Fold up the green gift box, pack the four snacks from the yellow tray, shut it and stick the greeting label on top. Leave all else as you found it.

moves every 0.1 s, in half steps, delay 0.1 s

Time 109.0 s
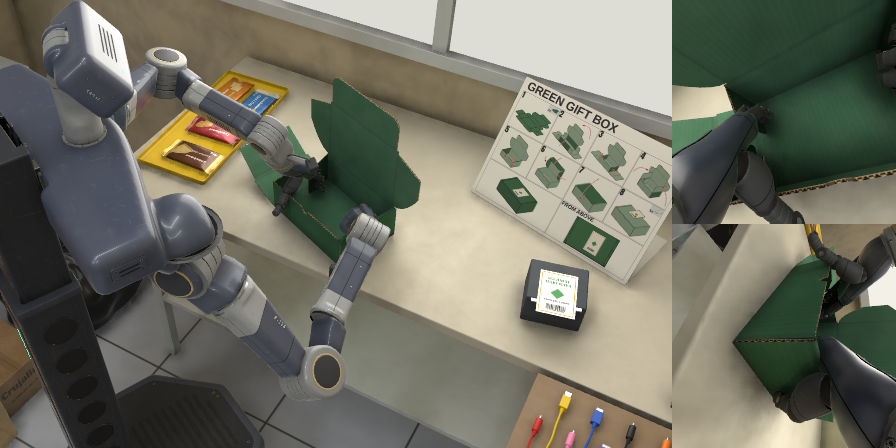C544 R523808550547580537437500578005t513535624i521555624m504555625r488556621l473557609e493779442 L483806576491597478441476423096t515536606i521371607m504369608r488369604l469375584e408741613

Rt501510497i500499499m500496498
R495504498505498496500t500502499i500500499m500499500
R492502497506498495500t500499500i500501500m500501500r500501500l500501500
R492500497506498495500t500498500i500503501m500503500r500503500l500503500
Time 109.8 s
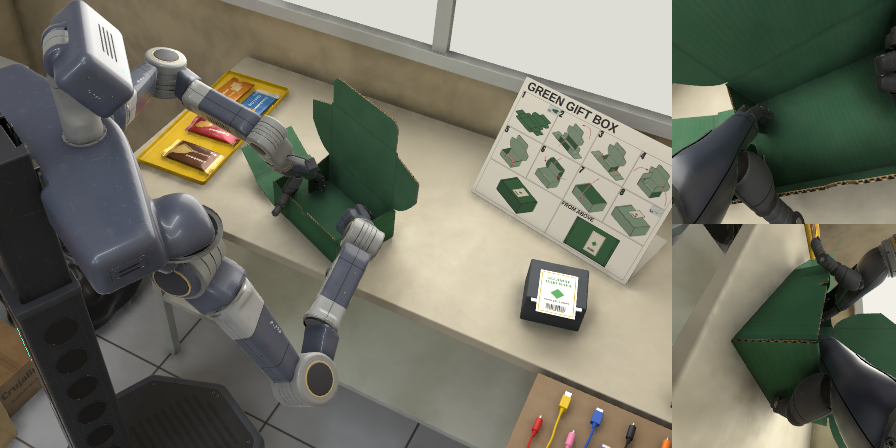C544 R522806550550576542436500577022t513526624i521565624m504564625r488565621l473566609e490781440 L483806576491597477441476423096t514537606i521371607m505370608r489369604l469375583e408741613

R494480507492500512500t502484500i500514501m500516500r500515501l500515500
R499454507490500516500t501494500m500509500r500510500l500510500 Lt501498501r517509502
R499434507486500517500e557446524
R497424508486500517500t500502500e560436530 Lm491500500r517508502
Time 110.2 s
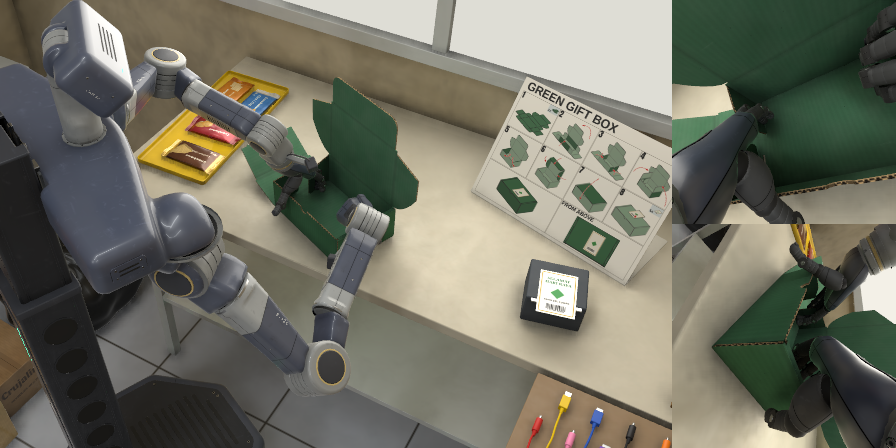C544 R521797551541584535436499577051t515513624i521578625m504579625r488579622l473582609e499773444 L483806576491597477440476423096t515537606i521371607m505370608r489369604l469375583e407741613

R494428511485502520500i500501500 Lr516508503
R489446518482506524500 Lt502498502
R483462525480510524500
R478476530480512523500 Lr515508502
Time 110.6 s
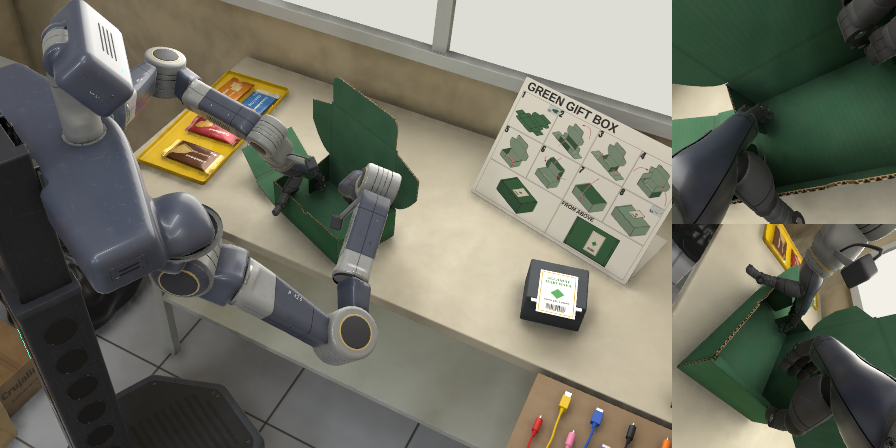C544 R518786555528594522440499580050t515514624i521579625m504579625r488580622l473582609e509761454 L483806576491597477440476423096t515537606i521371607m505370609r489369605l469375583e407741613

R477484531480514523500
R477488531480514524500
R478496530480512524500 Lt500498501m490501499
R479516527483510521500 Lr514507502
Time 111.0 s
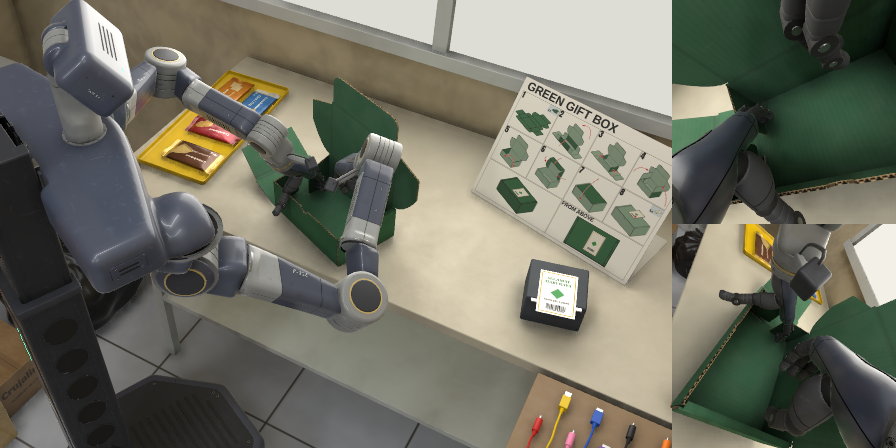C544 R513783561511599504448502585050t515514624i521579625m504579625r488580622l473582609e512755466 L483806576491597477440476423096t516537606i521371607m505370609r489369605l469375583e407741613

R481540522487510515500e498500534
R489564514493506508500e491518515
R496576506e485532505 Lm491499499
R496582502e482536499 Lr514507502
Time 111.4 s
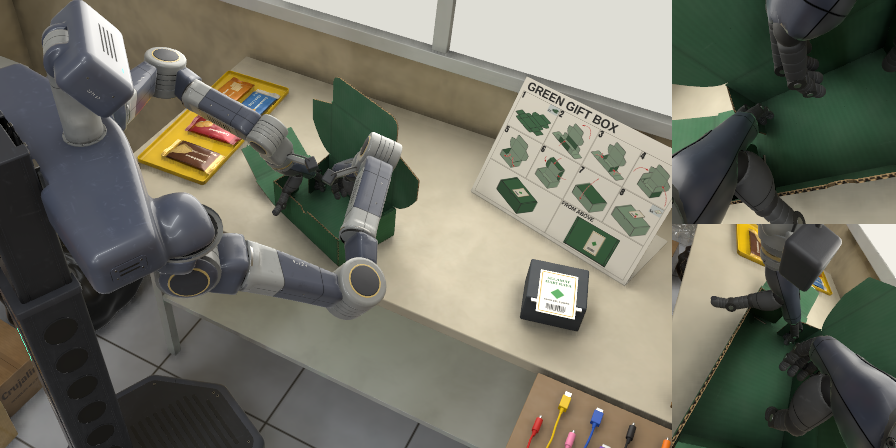C544 R510796564504600497451504587050t515514624i521579625m504579625r488580622l473582609e510758470 L483806576491597477440476423096t515537605i521371607m504370608r489369605l469375583e407741613

R496576500 Lr513507502
R496558500
R498540501
R500534500 Lm491500499r513507502
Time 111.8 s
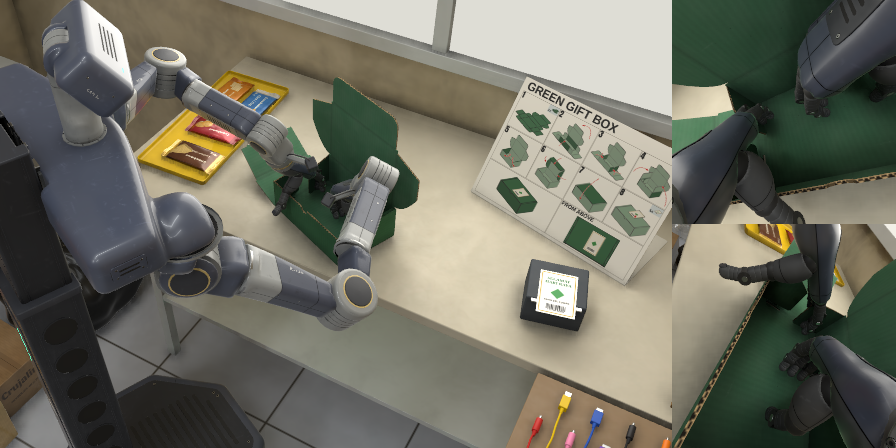C544 R510809565504600498451504587050t515514624i521579625m504579625r488580622l473582609e507764470 L483806576491597477440476423096t516537606i521371607m504370608r488369604l469375583e407741613

R499532498
Ri500502501 Lt499498502
R501530493 Lm491500499
Ri500504502m500502501 Lt499498501
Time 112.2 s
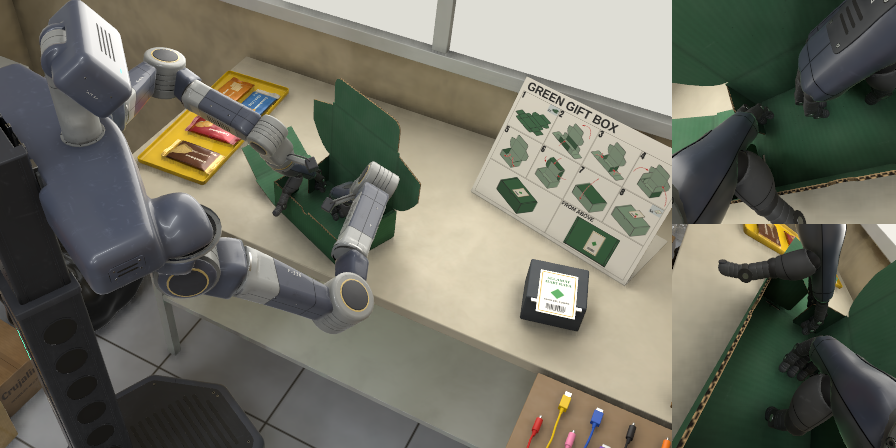C544 R509809565503600501451501587048t515514624i521576624m504578625r488580622l473582609e506765470 L483806576491597477440476423096t516536607i521371607m504370608r488369604l469375583e408741613

Ri500505502m500503501
Rt501501501 L500498500t498499500
Ri500506502m500503501 L498490501r513508502
L497478503m492500499
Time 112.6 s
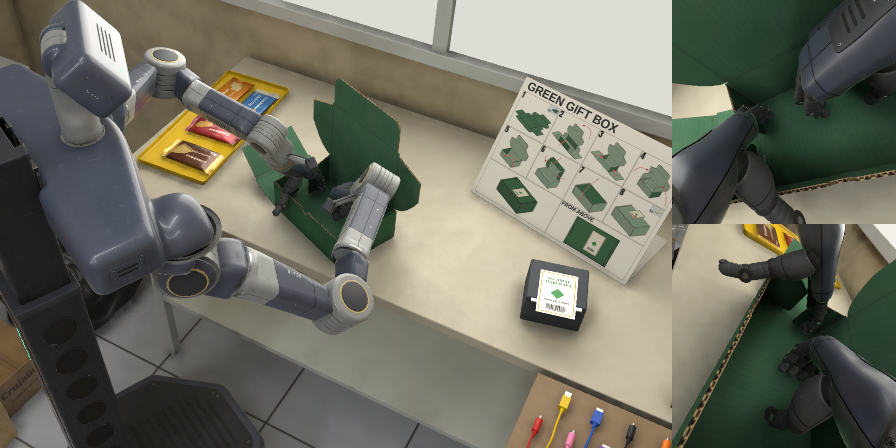C544 R509809565502600501451500587048t515514624i521577625m504579625r488580622l473582609e506765470 L483806576490597477441475423096t515536606i521371607m504370608r488369604l469375583e407741613

Ri500507501 L498470501
Ri500508501 L498462501
L497446503t501501500m492498498r514505502
Ri499509501 L494436507r514504501e489468509
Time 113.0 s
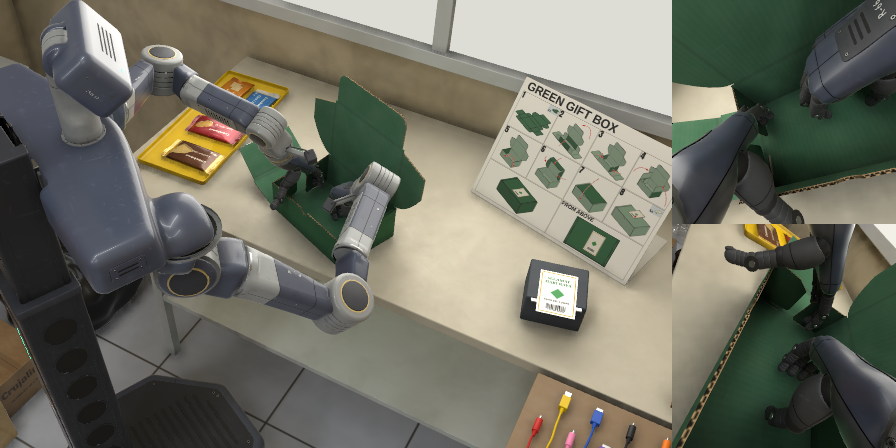C544 R509809565502600501451500587048t515515625i522577625m504580625r488580622l473582609e506765470 L481800576489596474440473424096t514535607i521371607m504372609r488373606l469375583e406739614

L492434512504502494500m492496497r513502500e483462512
L490438518504506494500r512500499e477464513
Rt500499500i498509501 L494450525502516495500r510499498
Rt500499499 L495466528500528496500m495498499r504497498
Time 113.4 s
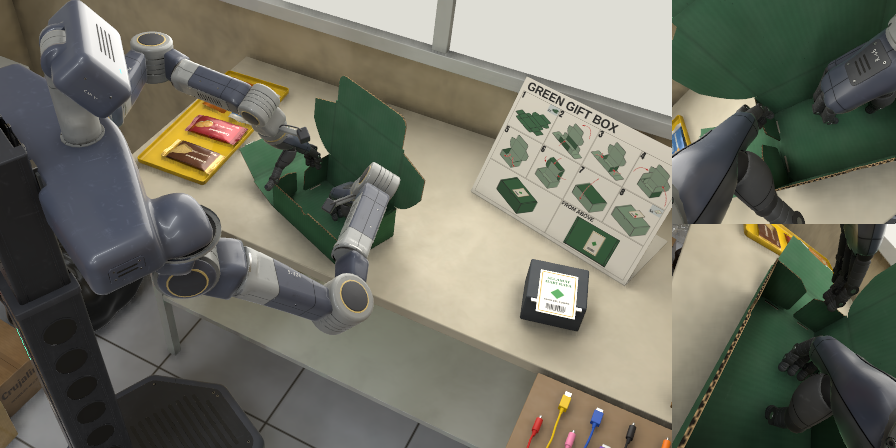C544 R509809565502600501451500587048t515515625i521578625m504581625r488580622l473582609e506765470 L480787580491597476435476428096t515536606i521371607m503368607r493373607l469375583e401732617

Rt501498499m500499500 L498474529498532496500m499501501r497496498
Ri498510500 L500476529497532497500m500502501r495497498
Rt500499500 L499476531497534499500r497497498
Rt500500501i498510501 L498478529499534498500m501502501r497499499
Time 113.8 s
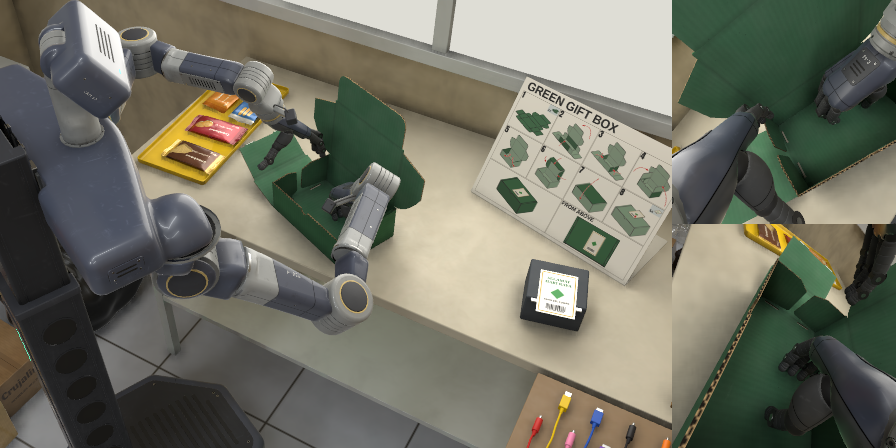C544 R509809565502600501451500587050t515514624i521578625m504581625r488580622l473582609e506766470 L479781586486596477419476447096t515536606i521371607m503369608r489370605l469375583e393732618

Rm500498501 L496486524504534498500e476494505
Rt500501500i498511501 L494492520506536499500r499500500e486490502
R503530497 L494494520509536500500
L495496522509536500500
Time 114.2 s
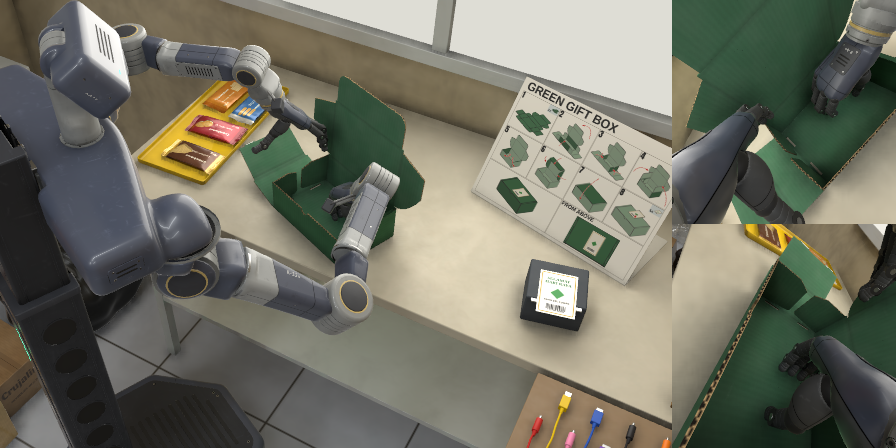C544 R509809565502600501451500587049t515514624i521578625m503580625r488580622l473582609e506766470 L477779591482597485407478470096t515536606i521371607m504370608r488370605l469375583e389731619

Ri498512501m501498500 L495494522509536500500
L494494520509536500500
Rm501497500 L494494520509536500500
Ri499513500 L495496522509538500500e487500501
